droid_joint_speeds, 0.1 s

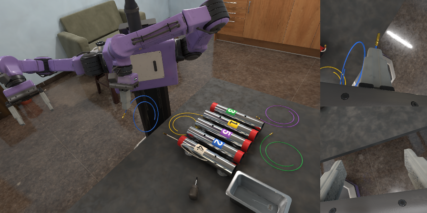R joints 100 111 109 123 93 86 -44, 410 -394 309, 58 40 -70, 57 -82 0, 94. L joints 136 14 77 106 93 84 38, 399 -65 278, 29 -13 -95, -42 -91 0, 0. Torso joints 695. Base. Camera 970 81 737, -76 -3 -65, 8 99 -13

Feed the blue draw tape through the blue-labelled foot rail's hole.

[0.00, 0.00, 0.00, 0.00, 0.00, 0.00, 0.00, 0.00, 0.00, 0.00, 0.00, 0.00, 0.00, 0.00, 0.00, 1.00, 0.000, 0.000, 0.000, 0.00]
